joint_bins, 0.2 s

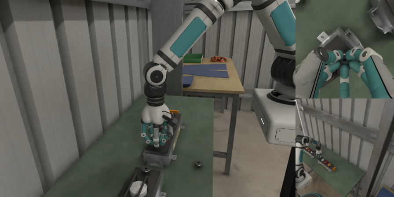R joints -25 27 110 0 43 30, 513 214 83, 0 0 -100, 100 -9 0, 19, tips 0 -18 147, 16 -6 147, 10 15 147, -10 14 147, -17 -6 146. Torso joints 692. Base. Camera 338 824 490, 29 -89 -35, -95 -30 -4

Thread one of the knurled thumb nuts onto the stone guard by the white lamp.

128 128 128 128 128 207 30 128 128 128 128 128 128 128 128 128 128 128 128 128 128 128 128 128 128 128
